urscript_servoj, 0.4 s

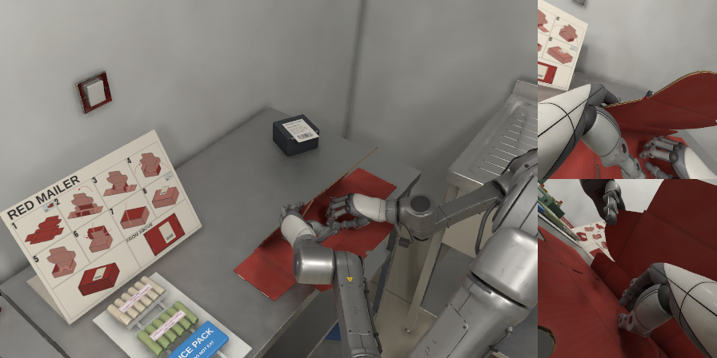R joints 9 27 -58 91 -72 -31 94, 532 -31 26, 64 18 -75, 64 41 64, 13, tips 16 37 133, 25 66 136, 7 66 136, -11 67 131. L joints 7 39 -42 115 26 -21 75, 533 80 128, 5 -88 -48, -100 -2 -8, 100, tips 9 10 133, 25 -99 138, 7 -113 135, -11 -114 131. Torso joints 901. Base. Camera 67 854 1001, 48 -60 -64, -78 -62 1
servoj([0.1495, 0.4795, -1.0103, 1.5957, -1.2597, -0.5450, 1.6391]) # right
rq_move(224) # right
set_thumb([0.016, 0.037, 0.133]) # right
set_index([0.025, 0.066, 0.136]) # right
set_middle([0.007, 0.066, 0.136]) # right
set_ring([-0.011, 0.067, 0.131]) # right
servoj([0.1161, 0.6831, -0.7309, 2.0132, 0.4619, -0.3664, 1.3083]) # left
rq_move(10) # left
set_thumb([0.009, 0.010, 0.133]) # left
set_index([0.025, -0.099, 0.138]) # left
set_middle([0.007, -0.113, 0.135]) # left
set_ring([-0.011, -0.114, 0.131]) # left
set_torso([0.901])
set_base([0.000, 0.000, 0.0000])

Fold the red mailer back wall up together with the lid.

servoj([0.1482, 0.4772, -1.0125, 1.5776, -1.2703, -0.5392, 1.6548]) # right
rq_move(145) # right
set_thumb([0.011, 0.006, 0.136]) # right
servoj([0.0767, 0.6903, -0.7432, 2.0294, 0.4275, -0.3485, 1.2699]) # left
rq_move(0) # left
set_index([0.025, -0.109, 0.135]) # left
set_ring([-0.011, -0.113, 0.131]) # left
set_base([0.000, 0.000, 0.0004])
